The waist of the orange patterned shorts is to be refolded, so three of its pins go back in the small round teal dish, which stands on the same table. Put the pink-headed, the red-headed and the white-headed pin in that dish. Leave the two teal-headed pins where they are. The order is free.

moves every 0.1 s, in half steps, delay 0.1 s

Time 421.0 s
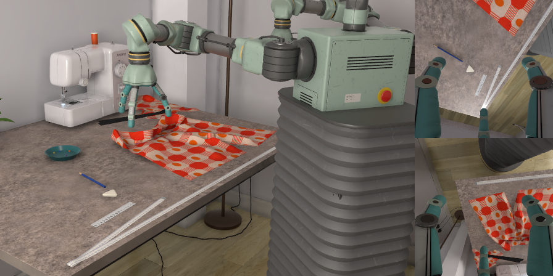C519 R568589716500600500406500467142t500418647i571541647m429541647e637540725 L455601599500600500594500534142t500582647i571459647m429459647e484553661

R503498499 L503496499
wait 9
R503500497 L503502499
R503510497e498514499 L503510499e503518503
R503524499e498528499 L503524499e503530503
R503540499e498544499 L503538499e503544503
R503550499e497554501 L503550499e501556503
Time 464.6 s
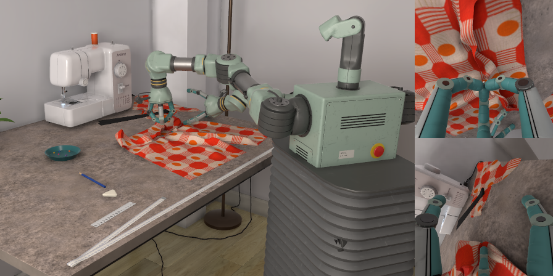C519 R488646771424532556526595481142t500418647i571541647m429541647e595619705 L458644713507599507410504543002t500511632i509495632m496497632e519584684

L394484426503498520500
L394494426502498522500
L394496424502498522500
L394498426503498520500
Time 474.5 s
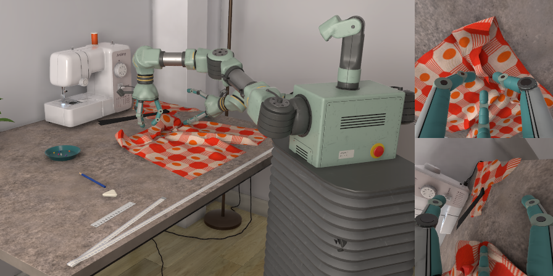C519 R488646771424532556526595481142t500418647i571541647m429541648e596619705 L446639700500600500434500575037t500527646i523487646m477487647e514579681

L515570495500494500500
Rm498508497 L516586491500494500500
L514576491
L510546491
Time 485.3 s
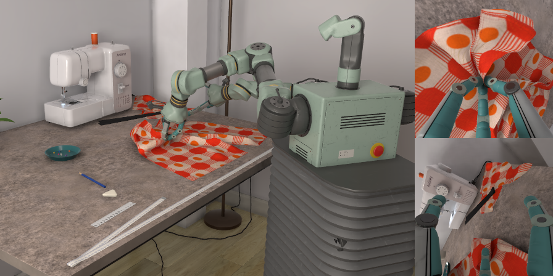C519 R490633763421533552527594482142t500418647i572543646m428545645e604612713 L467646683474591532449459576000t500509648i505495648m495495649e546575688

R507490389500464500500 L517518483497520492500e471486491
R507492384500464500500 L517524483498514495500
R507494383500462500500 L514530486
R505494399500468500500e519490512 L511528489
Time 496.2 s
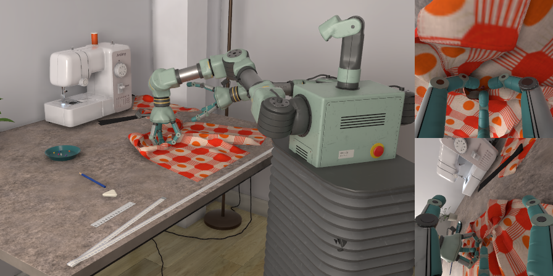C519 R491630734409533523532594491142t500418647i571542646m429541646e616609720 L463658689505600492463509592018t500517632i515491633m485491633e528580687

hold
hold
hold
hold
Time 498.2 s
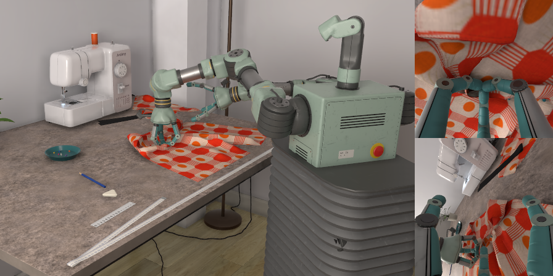C519 R491630734409533523532594491142t500418647i571542646m429541646e615609720 L464659689504600492464509593001t500504633i509494633m491494633e529580687

Lt500498497i495503497m504503497
L503496499t500497496i494504496m506504496
L497492507t500496498
L493486517
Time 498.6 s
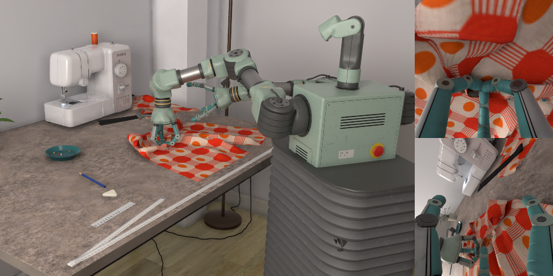C519 R491630734409533523532594491142t500418647i571542646m429541646e615609720 L464659688504600492464509593001t500504632i509495633m491495632e529580687

L485482528502498501500
L480480535504496501500
L473480541507494503500
L469482546509492506500
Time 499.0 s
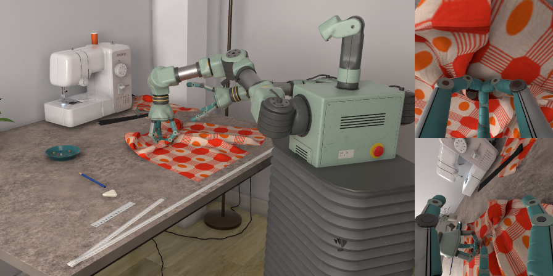C519 R491630734409533523532594491142t500418647i571542646m429541646e615609720 L461656693503600493462508592000t500504633i509495633m491495633e527580686

L467484547510492506500
L467486545510492506500
L477488532509494504500
hold
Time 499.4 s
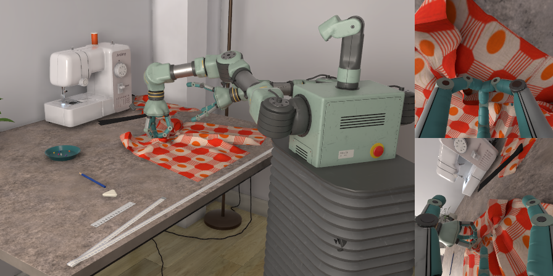C519 R491630734409533523532594491142t500418647i571542646m429541646e615609720 L455654701501600498458502591000t500504633i509495633m491495633e523582685

hold
hold
hold
hold
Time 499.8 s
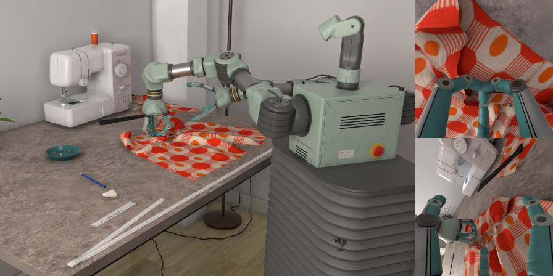C519 R491630734409533523532594491142t500418647i571542646m429541646e616609720 L454654703500600500457500590000t500503633i509495633m491495633e521582685

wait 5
R488502482502498501500 L497470503
R474508468504496500500 L487442506
R462514455507494498500 L459422495500500504500
R459516452507492498500 L433422478502500507500
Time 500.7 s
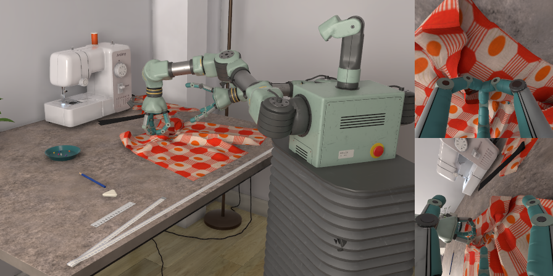C519 R489631732408533523532594492142t500418647i571542646m429541646e614610719 L453650704500600500457500590000t500503633i509495633m491495633e520580684

R459520456505492498500 L407444457503500514500
R461526461505492498500 L395468444506500517500
R467536474 L389486433507500520500
R473544487 L386494430507500520500
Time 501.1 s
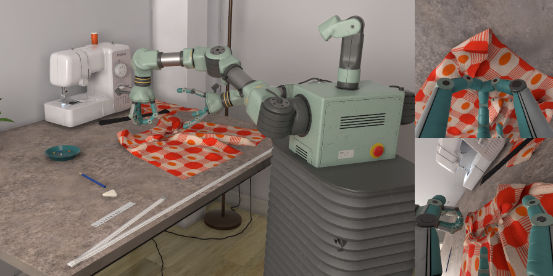C519 R482635725408534520534594497142t500418647i571542646m429541646e607612715 L439640698494600502457496590000t500503633i509495633m491494633e511577679

R482544497 L386496430507500520500
R488536504 L386498430507500520500
R489522517501504503500 L386498430507500520500
R484510530502510505500 L387498428507500520500
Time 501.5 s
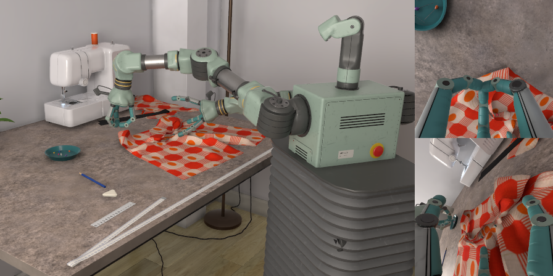C519 R477642724408534519534594498142t500418647i571542646m429541646e602617711 L419640687483598506458488590000t500503633i509495633m492494633e499578671

R480502540503514508500 L387498428506500522500t500498498i496502498m503503498
R479500543503514510500 L386498430506500522500
R478498545503514510500 L388498430506500522500
R481500544503514510500 L391500432507498520500
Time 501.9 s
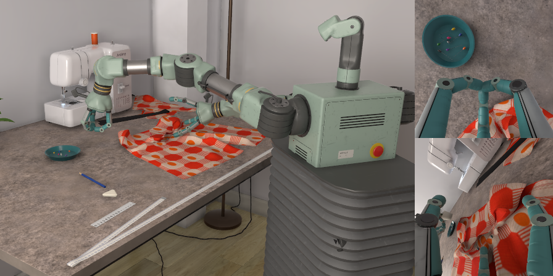C519 R474644730408530525531595498142t500418647i571542646m429541646e598620707 L399640675472596509460480589000t500504633i509495633m492495633e486581660

R484498537503512508500 L414506445505500515500t500498499i497501498m503502498
R490498526502510505500 L439516459504500512500
R494498521500508504500 L458520471503500510500
R495498517500508504500 L465522475503500508500t500499498
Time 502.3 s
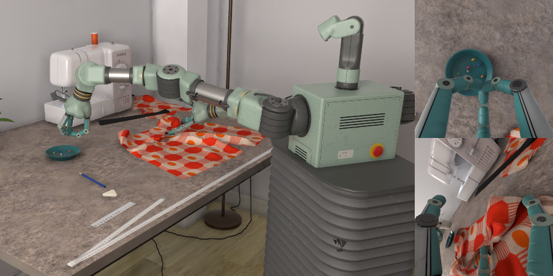C519 R470644737409526532526596497142t500418647i571542646m429541646e593622702 L382642666464592512462474589000t500504633i509495633m492495633e474588646

R496498516500506504500 L470528478503500508500e450558403
L482546480e465558424
L493558484e479556449
L503544493t500498499e490540477
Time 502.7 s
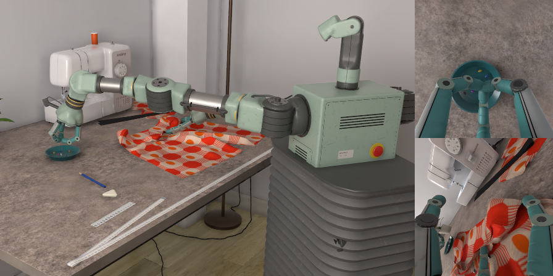C519 R469644740409524535524597496142t500418647i571542646m429541646e590623698 L376647662460591513463471588000t500505632i509495633m492495633e467596633

Le497524486
hold
hold
hold
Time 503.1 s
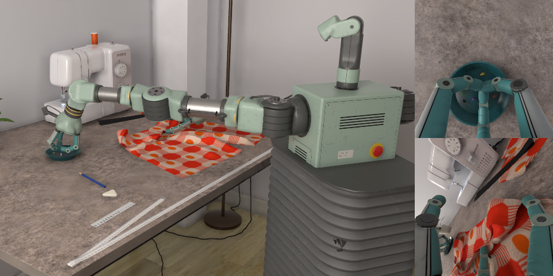C519 R468644740409524535524597496142t500418647i571542646m429541646e589622698 L375654662460590513463471588000t500505632i509495633m492495633e465601629

hold
Lm502501498
hold
L511494498500500500500
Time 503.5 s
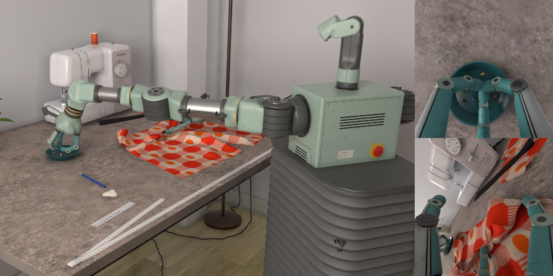C519 R468644740409524535524597496142t500418647i571542646m429541646e589622698 L375654662460590513463471588000t500505632i509495633m492495633e465601629

hold
hold
Lt500499499
hold
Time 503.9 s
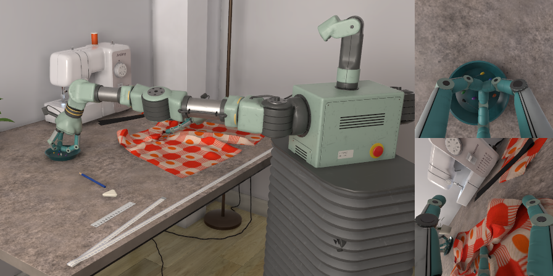C519 R468644740409524535524597496142t500418647i571542646m429541646e589622698 L375653662460591513463471588000t500504632i509495633m492494632e465601628

hold
R505492498 L511480498t500500499i498500498e516480543
R506490496 L513466499t500506500i502498499m498499499e525468563
R506486496 L519452501t500512501i506496500m494497500
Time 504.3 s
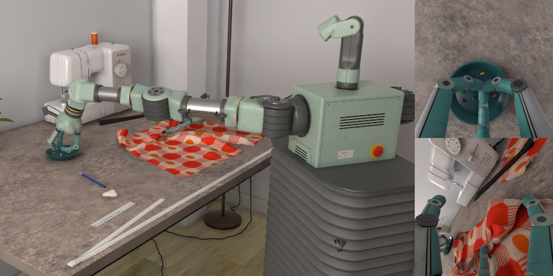C519 R468644740409524535524597496142t500418647i571542646m429541646e589622698 L375653662460591513463471588000t500505632i509495632m492494632e466600630

R508486497 L520448499t500513502i507495501m493496501
R506486496 L517446500t500508500i505497501
R506482491 L531446508499496497500
R504478489e499482504 L554442521498492493500m499500500
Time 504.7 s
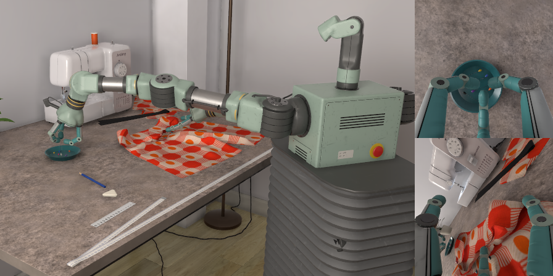C519 R469643741409524535524597496142t500418647i571542646m429541646e590622699 L377645663460591514463471588019t500518633i515491633m486491633e470592640

R506476485500498500500e502482507 L582450536499488487500
R507480483500494500500 L603462549498484482500t500499500i500501500
R505484476501492498500 L613480553497482480500
R505490472501490498500 L616490554495482479500
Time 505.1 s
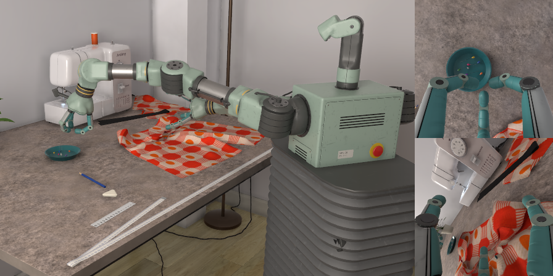C519 R469640739409524534524597497142t500418647i571542646m429541646e591619701 L388638668465593511457473586020t500518632i515491633m485491633e479583652

R506494468499490497500 L616494554495482479500
R505500470499488497500 L617494557497482480500
R506504472 L617492559497482480500
R506510479500494500500 L617492559497482480500
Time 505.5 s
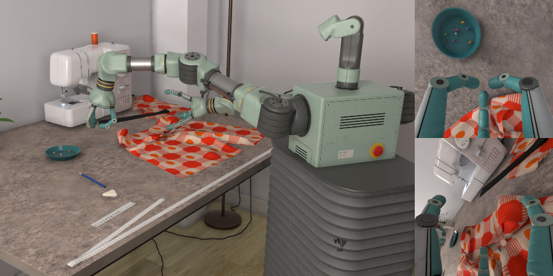C519 R469639735408525529526597498142t500418647i571542646m429541646e592617703 L407637677475597506445481581019t500517632i515491633m485491633e492579666

R506518485500496500500 L616494556497482480500
R503522493 L616494556498482478500
R499520502500502500500 L616496556498482478500
R497516507501506503500 L611496556497482475500
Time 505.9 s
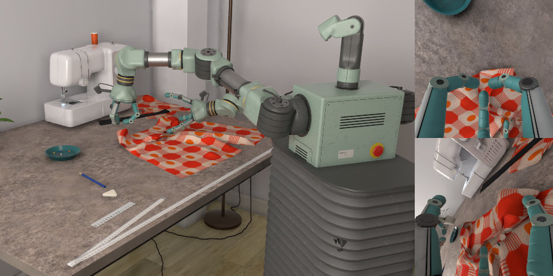C519 R469642732407526526526597499142t500418647i571542646m429541646e593619703 L426636687486599503435489575019t500517632i515491633m485491633e505578676

R495510513501510503500 L604508552497484480500
R494506515501512503500e470500471 L594522545498486484500
R497500514e475492477 L571526532
Re484494485
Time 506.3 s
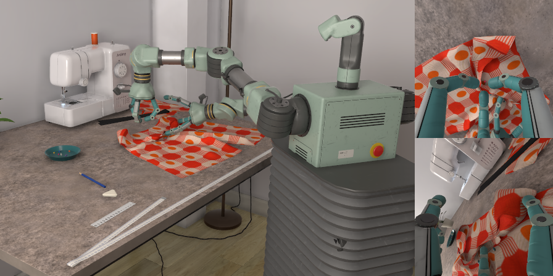C519 R467645735408525530525597498142t500418647i571542646m429541646e590621699 L444638697497600501427498569019t500517632i515491633m485491633e515578681

L517504507
L506500500501500498500
hold
R506498496
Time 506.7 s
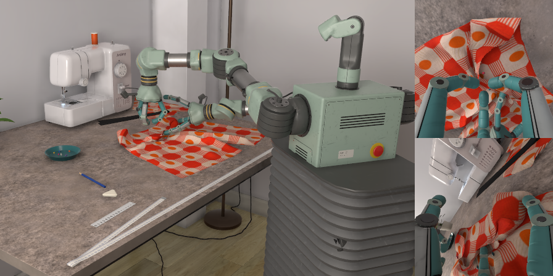C519 R467644736408524532525597498142t500418647i571542646m429541646e588620697 L449640699499600500426499567019t500517632i515491633m485491633e519579683

hold
hold
L499496497
L496496499
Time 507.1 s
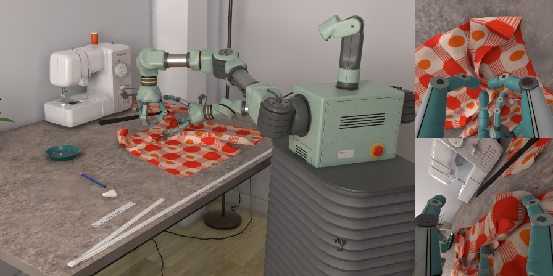C519 R467645736408524532525597498142t500418647i571542646m429541646e588621697 L449640699500600500426500567019t500517632i515491633m485491633e518579683

hold
hold
hold
hold
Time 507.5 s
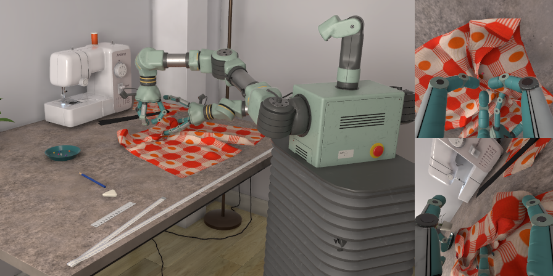C519 R467645736408524532525597498142t500418647i571542646m429541646e588621697 L448640699500600500426500567019t500517632i515491633m485491633e517579683

R506498496 L499504497493510495500
R506500496 L497512497489520489500
L494520498484528485500
R505502493499500502500 L494522498483530483500
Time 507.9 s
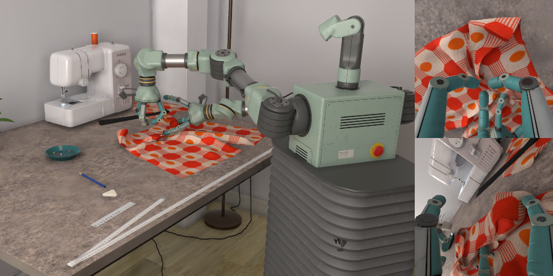C519 R467645736408524532525597498142t500418647i571542646m429541646e588621697 L448641699502600498429503571019t500517632i515491633m485491633e515580682

L497528497486526486500
R507502494 L498532495489520489500
L503534493494512493500
L505530493
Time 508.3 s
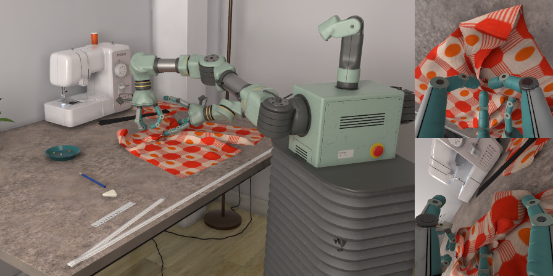C519 R467645736408524532524597497142t500418647i571542646m429540647e588622697 L447646698510599488442515580019t500517632i515491633m485491633e507584679

L504520495
hold
Rm500503499
hold
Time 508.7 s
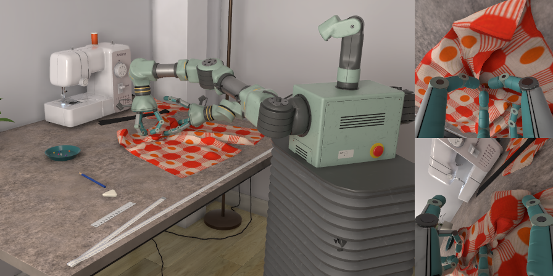C519 R467646736408524532524597497142t500418647i571542646m429539647e588622697 L447651698511598486444518581019t500517632i515491633m485491633e506587679

Rm499504499
hold
hold
Rm499504499
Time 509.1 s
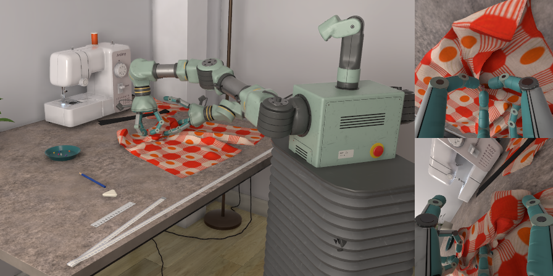C519 R467646736408524532524597497142t500418647i571542646m429540647e588622697 L447651698511598486444517581019t500517632i515491633m485491633e506587679

hold
Rm499505499
hold
Lt500495500i495502500m504503500
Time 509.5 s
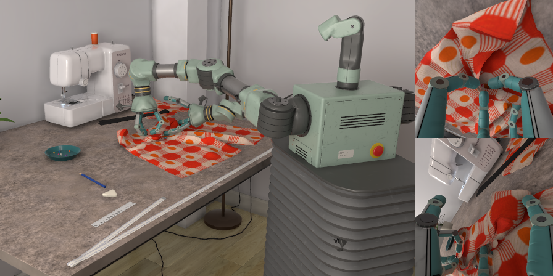C519 R467646736408524532524597497142t500418647i571542646m429540647e588622697 L447651698511598486444517581019t500517632i515491633m485491633e506587679

R506500496 L501496496
R506502496m498505498 Li495503500m504502500
L500498496t500496500i495503500m505502500
Rm498506498 L501498496t500496500i496503500m505502500
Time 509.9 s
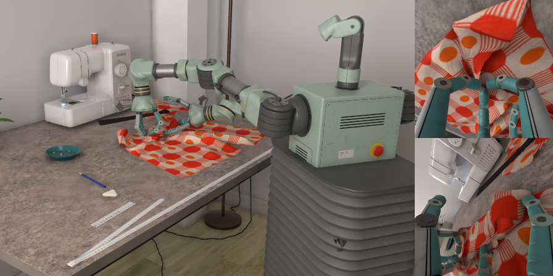C519 R467646736408524532524597497142t500418647i571542646m430540647e588622697 L447651698511598487444517581010t500513632i511493633m488494633e506587679

R505500498 Lt500496500i495503500m505503500
Rm497507497 Lt500496500i495503499m505503499
Lt500499500i498501499m501501499
Rm497508497 Lt500498498i497502497m503502497
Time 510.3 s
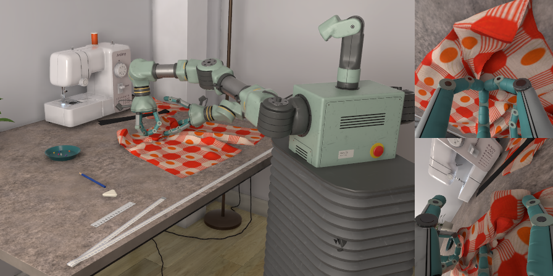C519 R467646736408524532524597496142t500418647i571542646m430539647e588622697 L447651697511598487444517581001t500509633i507496634m493496633e506587678

Lt500497496i495503495m505503495
Lt500497497m505503496
Rm497508497 Lt500496497
Rm497509497 L498490499
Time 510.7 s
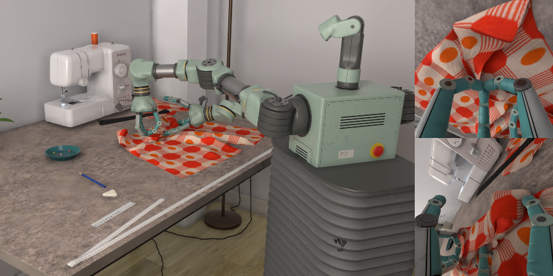C519 R467646736408524532524597496142t500418647i571542646m429540647e588622697 L447651697511598487444517581001t500509632i507496633m493496633e506587678

L490480503
L477468504501500503500
L463460501507500505500
Rm497509497 L453456494513500510500
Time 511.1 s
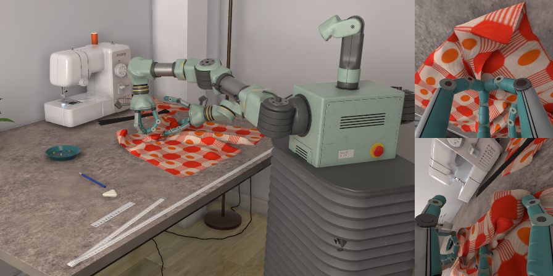C519 R467646736408523532523597496142t500418647i571542646m429540647e588622697 L445649698511598486444517581001t500509632i507496633m493496633e503587677

L445456487518500514500t500496498i496502497m505502497
Rm497510497 L452462486518500515500i496502498m504502498
L468474488t500497498
hold
